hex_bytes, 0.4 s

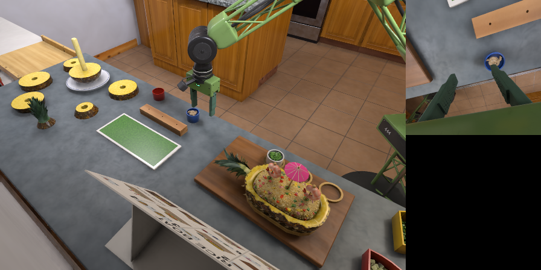R -3 570 741, 0 100 0, -76 0 65, 73. Base. Camera 650, 0 69 73, 100 1 0

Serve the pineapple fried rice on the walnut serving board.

7E9A588B38067FA7B84C6800800800
